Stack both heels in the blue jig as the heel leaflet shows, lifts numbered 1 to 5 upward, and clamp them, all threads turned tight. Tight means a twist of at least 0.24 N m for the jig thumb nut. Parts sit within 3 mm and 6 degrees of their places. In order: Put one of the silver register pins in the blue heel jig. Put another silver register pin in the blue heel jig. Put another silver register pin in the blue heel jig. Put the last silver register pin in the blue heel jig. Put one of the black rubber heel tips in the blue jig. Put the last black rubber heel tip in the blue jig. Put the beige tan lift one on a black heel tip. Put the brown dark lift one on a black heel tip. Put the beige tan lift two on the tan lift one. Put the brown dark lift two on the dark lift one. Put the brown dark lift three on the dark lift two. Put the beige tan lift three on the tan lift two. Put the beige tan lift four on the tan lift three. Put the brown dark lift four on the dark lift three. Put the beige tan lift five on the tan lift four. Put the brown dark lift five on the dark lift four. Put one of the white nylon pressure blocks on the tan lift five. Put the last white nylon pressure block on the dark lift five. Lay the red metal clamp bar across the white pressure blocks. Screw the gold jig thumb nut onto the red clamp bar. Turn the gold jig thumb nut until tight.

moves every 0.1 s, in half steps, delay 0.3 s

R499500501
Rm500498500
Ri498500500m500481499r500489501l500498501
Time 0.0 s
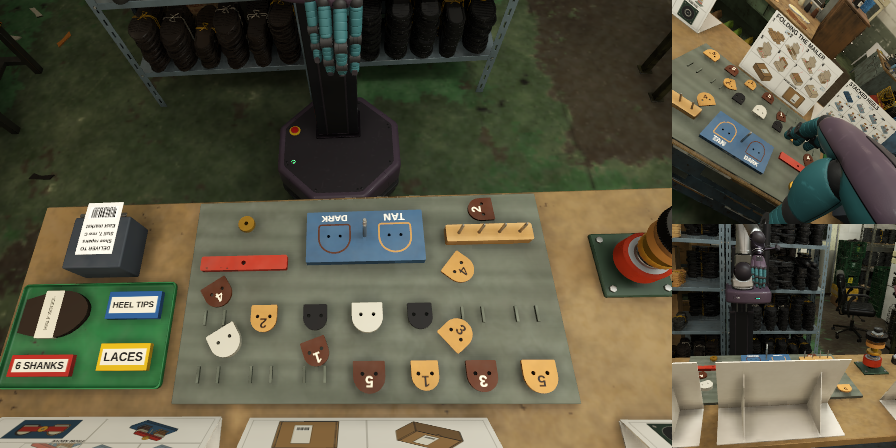C567 R497606368500600500500500400096t515488623i521606624m504606625r487607622l472604602e479522476

Ri496500500m500456485r500458494l502476507
Ri495500500m502444462r502436467l506446496
Rm502457456r503448447l507438468
Ri498500500m502481468r502475456l504461454
Rl502488462
Rm500499494
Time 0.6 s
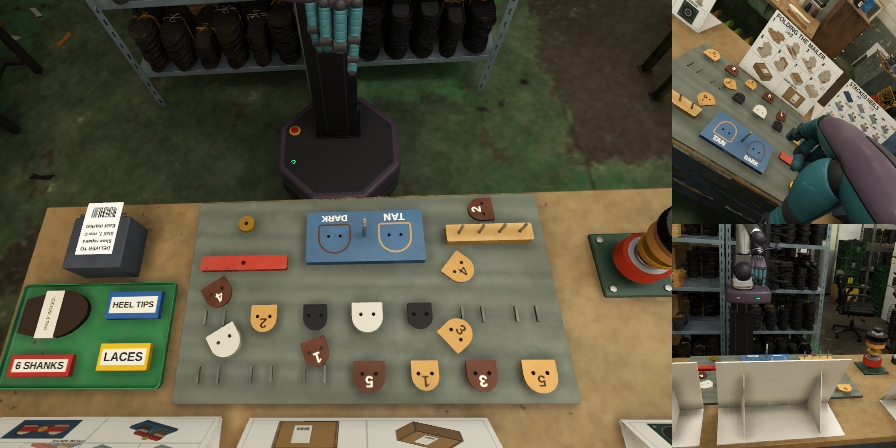C567 R497606368500600500500500400073t515488623i516605624m505548592r489543592l477551599e479522476

Rt500501500i499499500m500500495r500501495l501500494
R499494501t500511501i499489501
R497486503t500512501
R497484503t500514499i500485496
Rt500512494i500487489
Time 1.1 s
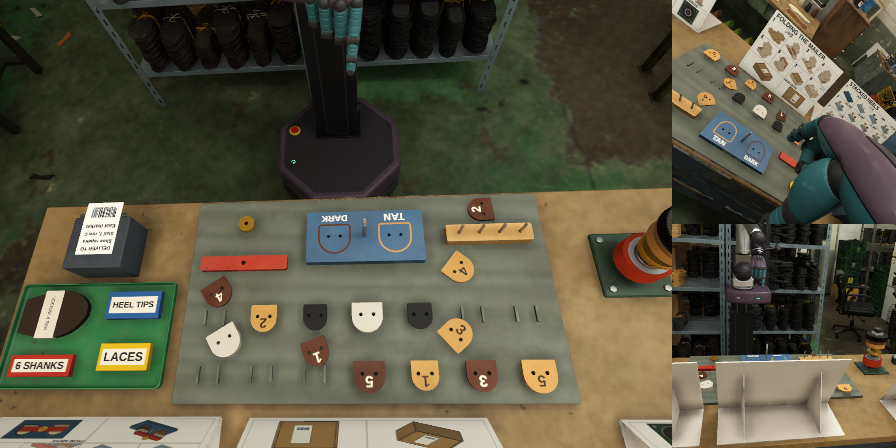C567 R497606368500600500500500400067t515491624i515602625m506544575r490540568l479539560e479522476

Rt500513486i501486483
Rt500511485i501489487
Rt501511488i502490493
R499498501t501512494i501490498
Ri501488500
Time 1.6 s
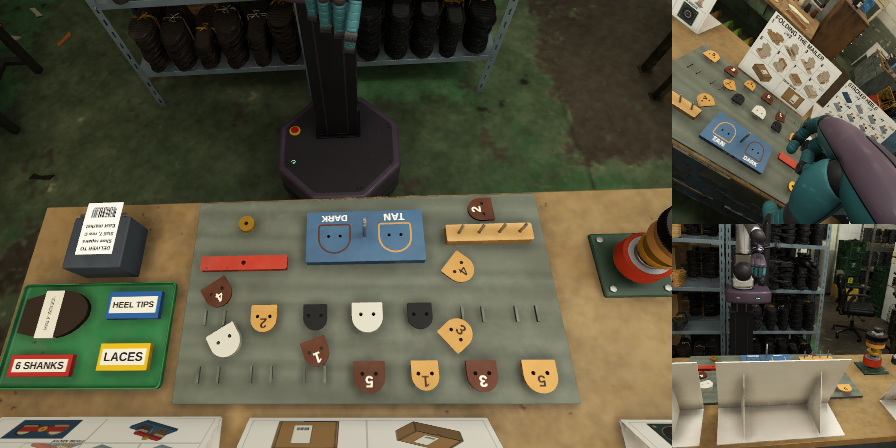C567 R497604368500600500500500400033t516513612i516578609m506544574r490540567l479539560e479522477

Rt501511499i501493500
R497498503i501495500
Rt501505500i500497500
Rt501500500i500499499
Rt500499499i501494498m500500499r500500498l500500499
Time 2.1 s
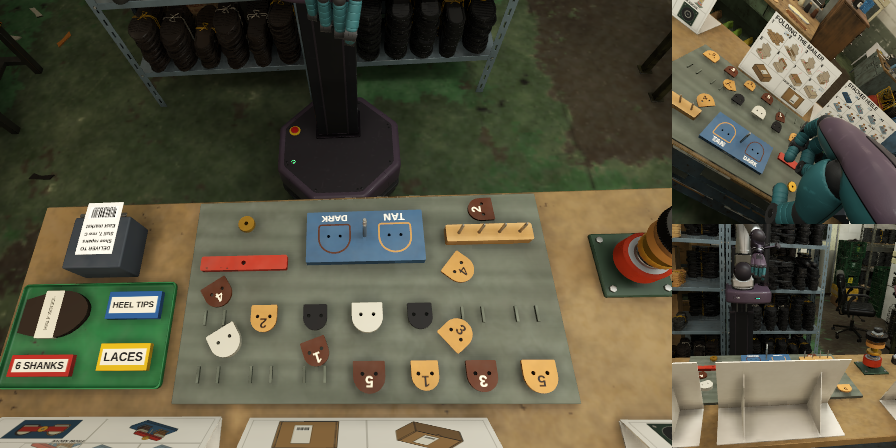C567 R497604368500600500500500400011t517528606i518565608m506544574r490540567l479539560e479522477

Rt500501500i500499500m501500500r500500499l500501500
Rt500503498i501495498m500500499r500500499
Rt500501500i500501500m500500501l500500501
Rt501504498i501496498m500500499r500500499l500500499 B504505500
Rt500500501i499502501m500500501r500500501l500499500 B512513500
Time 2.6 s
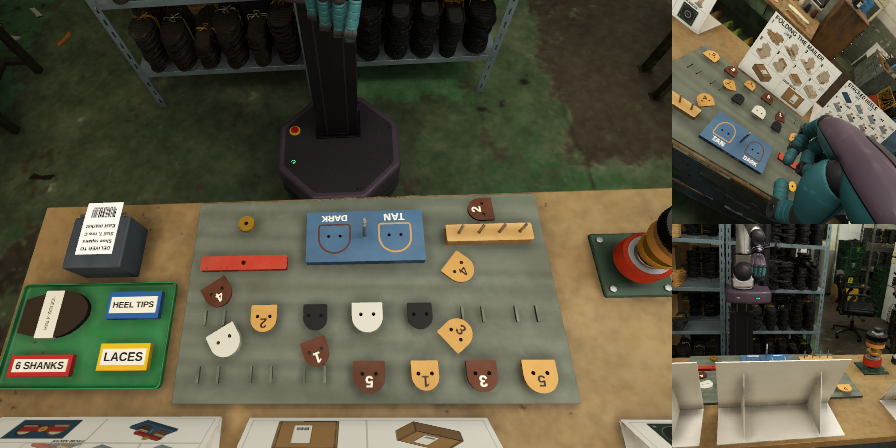C567 R497604368500600500500500400007t517530606i518561607m507543574r490540566l479539559e479522478

R503500497 B520522500
Ri499503502r500500501 B527530500
B532537500
B537542500
B540545500
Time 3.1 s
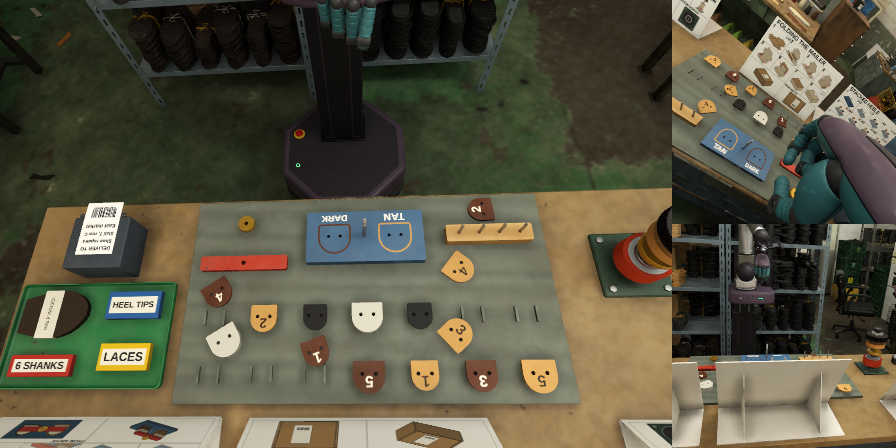C567 R505604361500600500500500400006t518532606i518562607m506543574r490540566l478539559e487522470

B543547500
B543548500
B543548500
B540546500
B537542500
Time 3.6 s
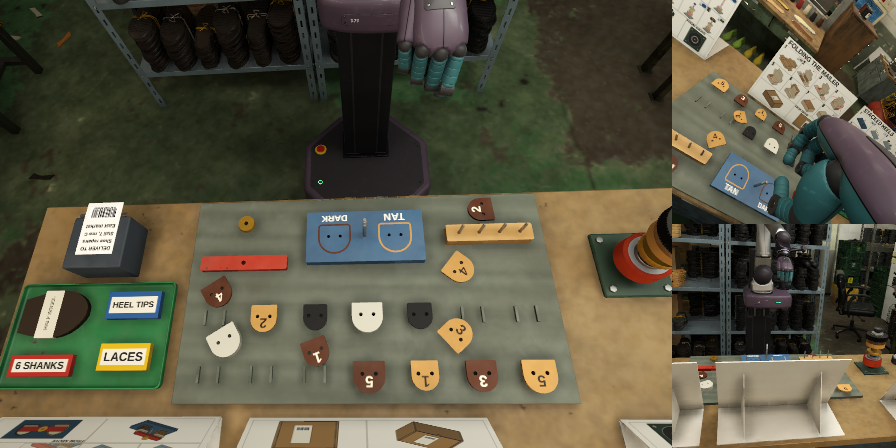C567 R531604338500600500500500400006t518532606i518562608m506543574r490540566l478539559e512522447

R496498504 B532536500
B526529500
B520522500
B513514500
hold
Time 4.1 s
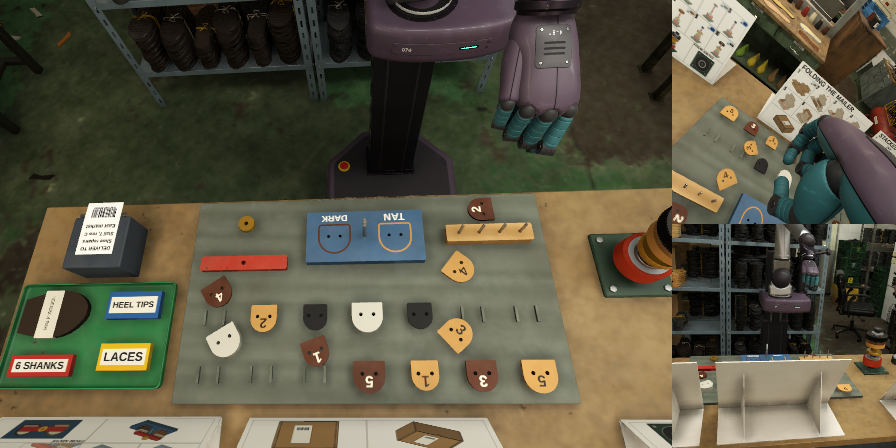C567 R553604319500600500500500400006t518532606i518562608m506543574r490540566l478539559e534522428

hold
hold
hold
hold
hold
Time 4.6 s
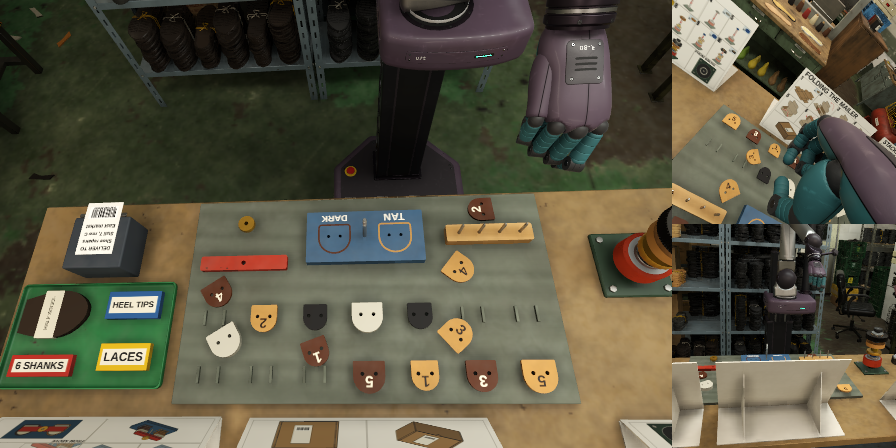C567 R555604316500600500500500400006t518532606i518562608m506543574r490540566l478539559e537522425

hold
hold
R497500500
R489508492497500503500
R474522480494500509500
R457540466490498516500
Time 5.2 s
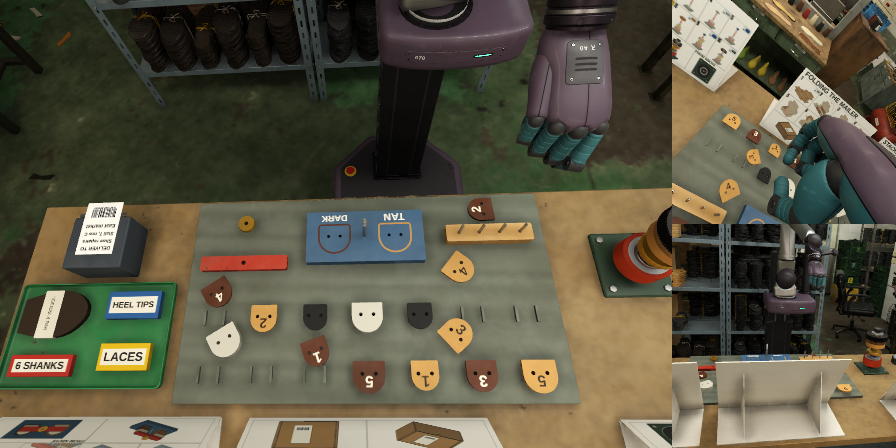C567 R556604316500600500500500400006t518532606i518562608m506543574r490540566l478539559e537522425

R445556457487492521500
R437572449485486524500
R439588451485478524500
R449602461487470521500e499510409
R463614478492462514500
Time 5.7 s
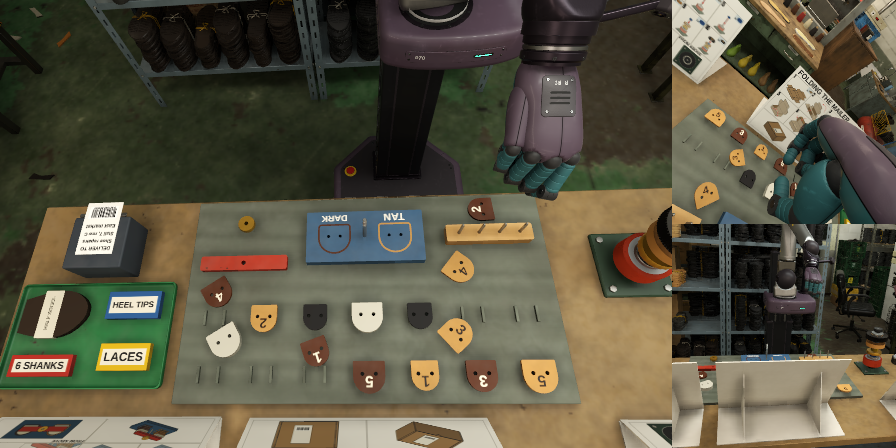C567 R546614307488599492504493400006t518532606i518562608m506543574r490540566l478539559e539521416

R482622499497454506500e485520404
R500626523503450497500
R519624549510448487500e480528410
R530612566514452483500e475530420
R536596578517456477500e474530429
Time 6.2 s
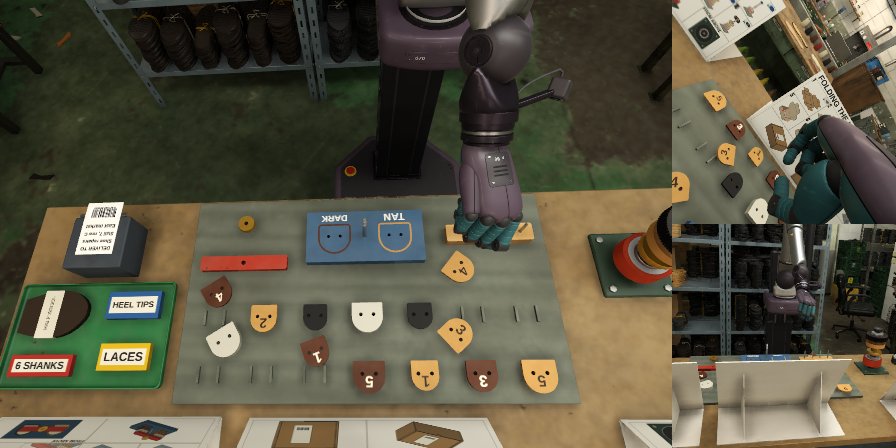C567 R539639302482597483535490407006t518532606i518562608m506543574r490540566l478539559e537525394

R533576578517464477500e476528442
R527554566514472480500
R519532547511482486500
R510514524
hold
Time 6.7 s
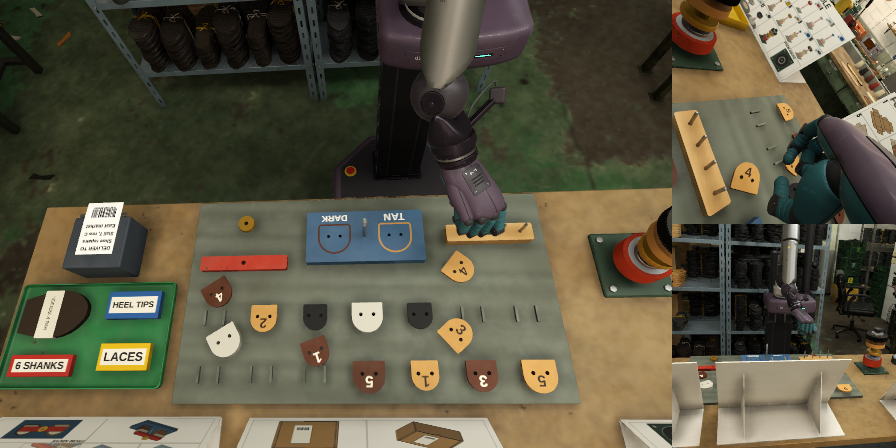C567 R547660318501600491561492421006t518532606i518562608m506543574r490540566l478539559e532531379

hold
hold
R497516503
R499536504
R499558504
R500570503
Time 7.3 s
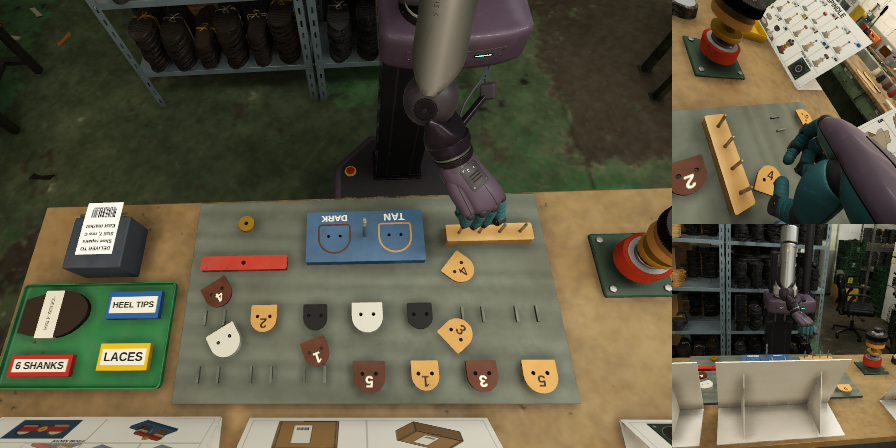C567 R549662321505600494564492424006t518532606i518562608m506543574r490540566l478539559e531533377

R499578504
R499576504
R499562504499500499500
R500546503
R499526501
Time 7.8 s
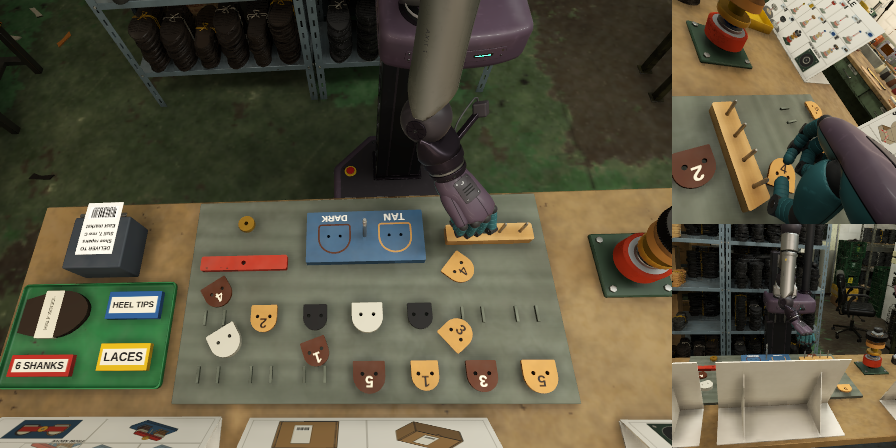C567 R549677321505600494564493424006t518532606i518562608m506543574r490540566l478539559e529543362

R499512501
hold
hold
hold
Rt500505500i501495500
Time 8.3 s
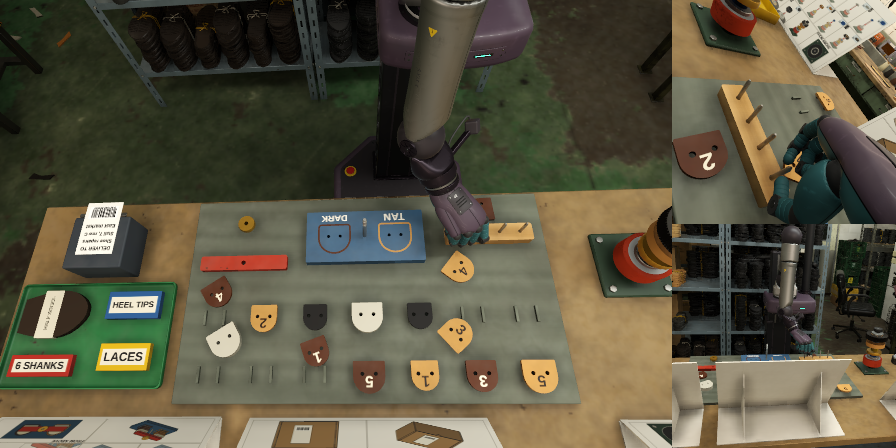C567 R549685322505600494564492424006t518532606i518562608m506543574r490540566l478539559e529549356

hold
Ri501495500
Ri500495500
Ri500495500
Rt500496500i501495499
Rt500498500i500499499
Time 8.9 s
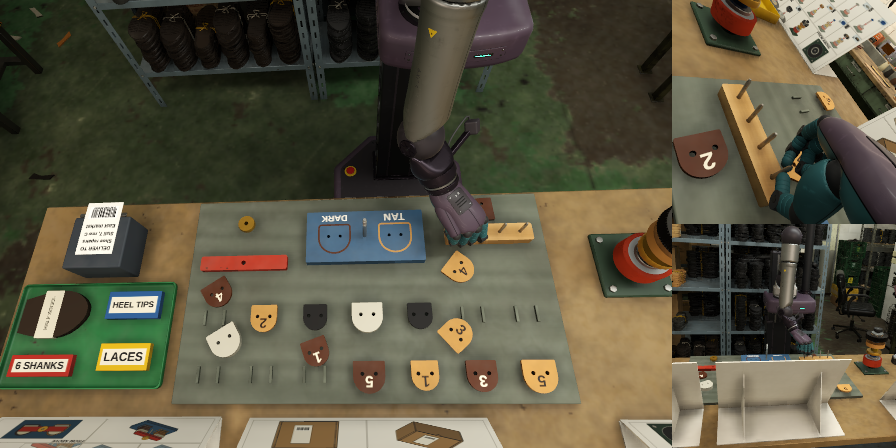C567 R549685322505600494564492424000t518536606i519557608m506543574r490540566l478539559e529549356

Rt500502498i500498498m500500498r500500498l501501498
Ri500498498m500500497r500500497
Rt500504498i500497498m500500497l501501497
Rm500500497r500500497
Rt500503500m500500497r500500497l500500498
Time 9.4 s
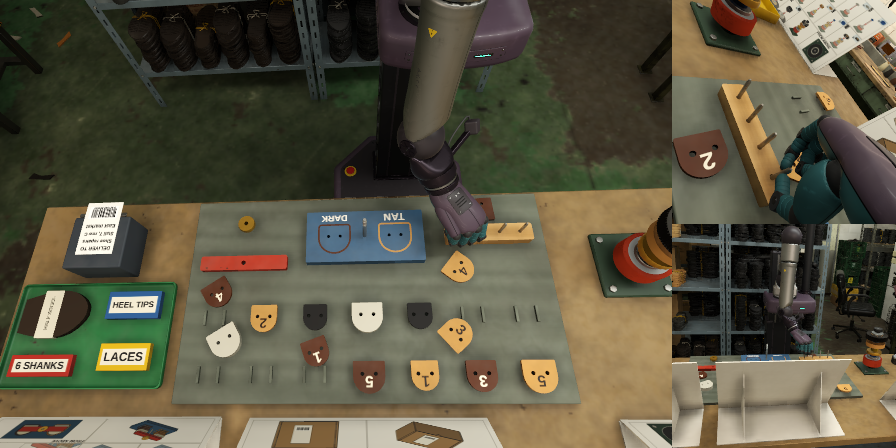C567 R549685322505600494564492424000t518536605i519554607m506543573r490540565l479539558e529549356

R499490501i501497499m500500497l500500498
R499476501m500500497r500500497l500500498
R496456501t501503499i501496499m500500497l500501498
R490436501m500500497r500501497l500501498
R467430502
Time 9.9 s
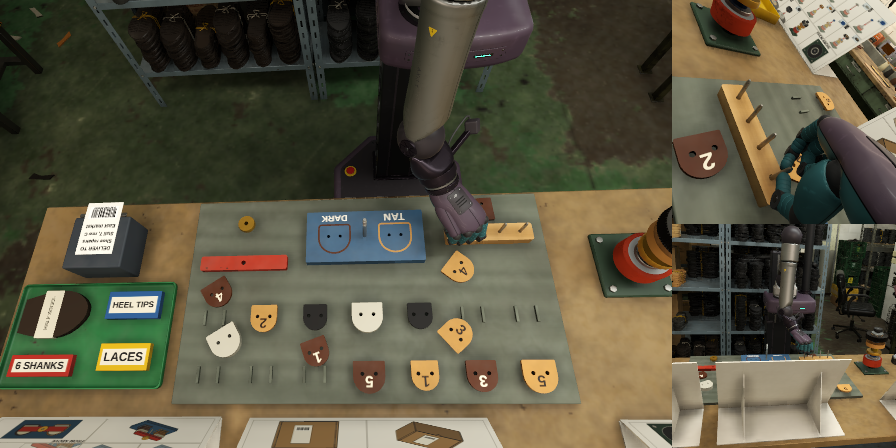C567 R549683321505600494564492424000t517536606i519553607m506544568r490540561l479540555e529548358

R436434502
R407444501t500504498i500496498m500501499r500501499
R391452499
R385456499
R385456499
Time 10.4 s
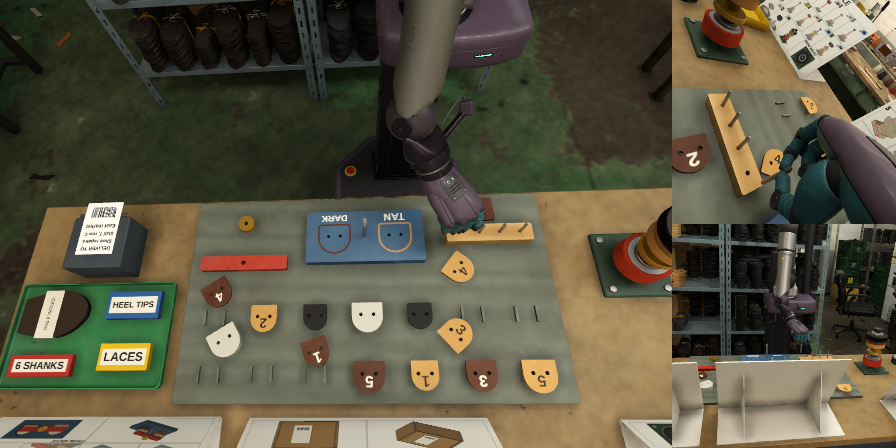C567 R539669321505600493564492424000t518536606i519553608m507544565r490541558l478541553e525537371

R384456501
R384458501
R383468499
R383484499
R387514501
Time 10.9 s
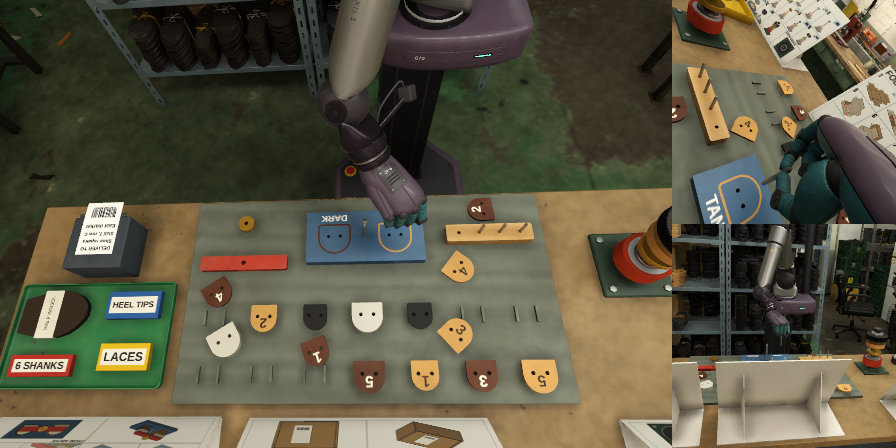C567 R513660321505600494564492424000t517536606i519553608m507545565r490542558l478541553e519535377

R395546501
R412572501
R431584502
R455578503
R477562503
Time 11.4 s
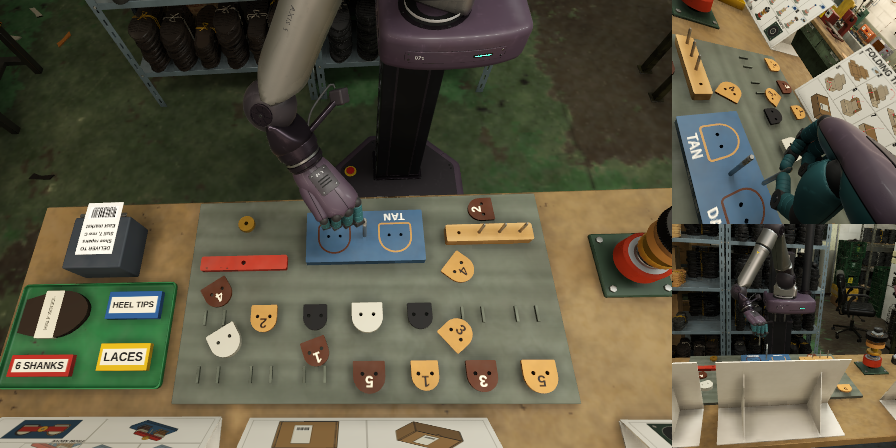C567 R488664320506600494564492424000t517536606i519553608m507545565r490542558l478541553e507544370

R493540501
hold
hold
hold
hold
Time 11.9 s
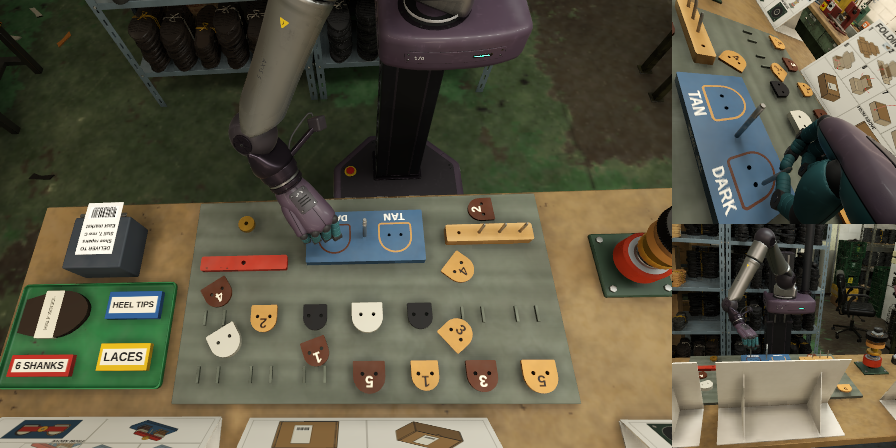C567 R482677320506600494564492424000t517536606i519553608m507545565r490542558l478541553e499553364

hold
hold
R503500503
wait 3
R501506504
R503514508500500497500
R503518508
R501514504
R501508501t501503499
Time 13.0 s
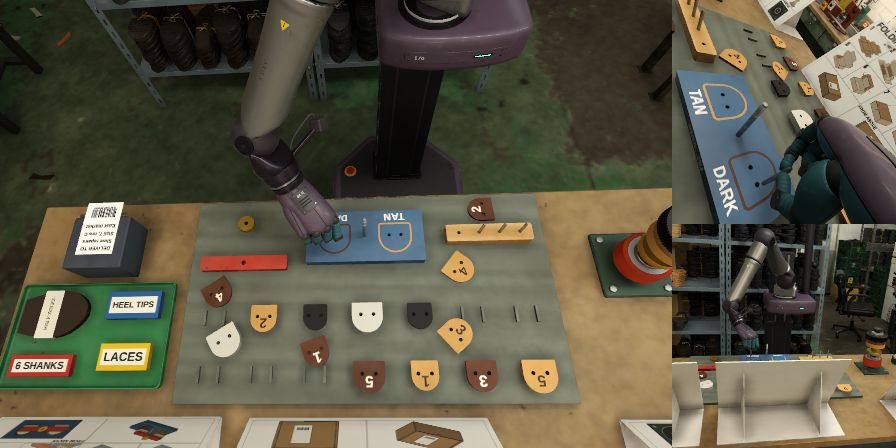C567 R483678321505600494564492424000t517536606i519553608m507545565r490542558l478541553e499554364

hold
hold
hold
R501504501
R501510501
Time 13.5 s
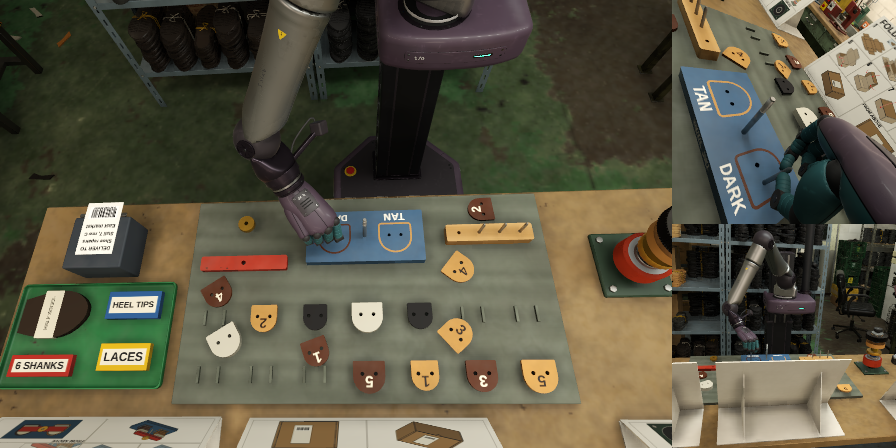C567 R483681321507600494564491424000t518536606i519553608m507545565r490542558l478541553e497556363

R500514503
R500514503
R500510503
hold
hold
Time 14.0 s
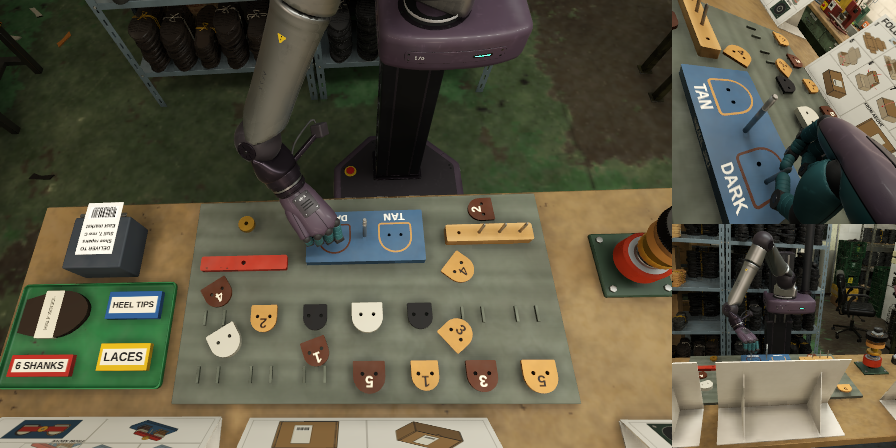C567 R483683321507600494564491424000t518536606i519553608m507545565r490542558l478541553e496557362

hold
Rt500502500i500498499
Rt500501500i500499500
Rt500498500i500502500
Rt500496500i499504500
Rt500493500i499510499m500500502r500500502l500500502
Rt500494500m500501504r500499504l501498503
Rt500499500i499506500m500501504
R501498501i500501500m500500506l501499503
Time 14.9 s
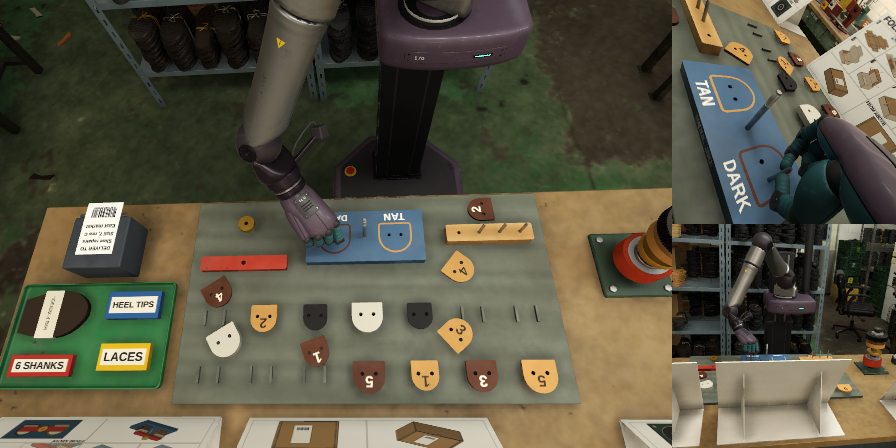C567 R483684321507600494564491424002t518533606i519556608m507545565r490542558l478541553e496558362

R501490501r500500502l500499502
R501474501t500501500m500500503r500500502l500500502
R513452501m500500502r500500502l500500502
R535428501r500500502
R564420501r500500502l500500502
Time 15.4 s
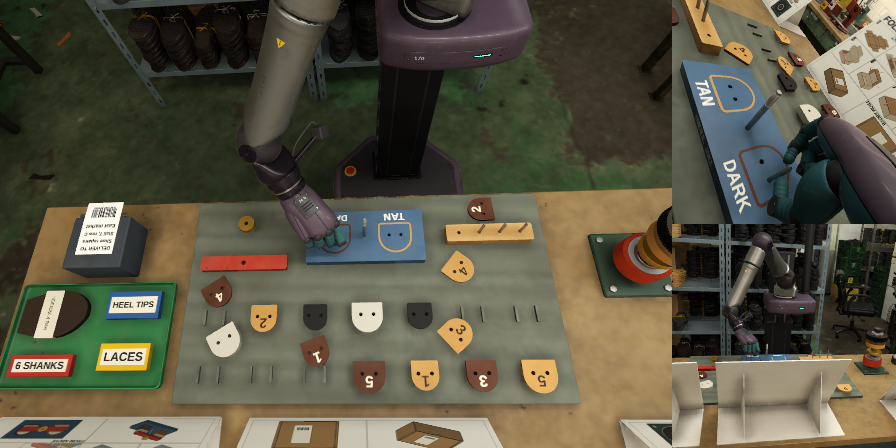C567 R483683321507600494564491424008t518531606i518563608m507545572r490541562l479539557e497557363

R591428502m500499501r500500502
R609452504
R620476503e554458528
R626496503e545470517
R626508503e540480508
